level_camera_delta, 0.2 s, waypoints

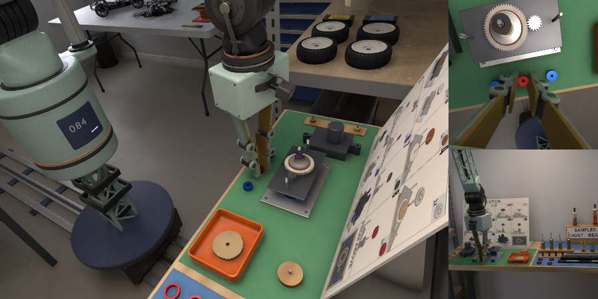R 9 447 466, 0 100 0, -77 0 -64, 19. Camera 475, -10 65 76, 99 15 0

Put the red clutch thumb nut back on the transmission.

R501466500500501500481
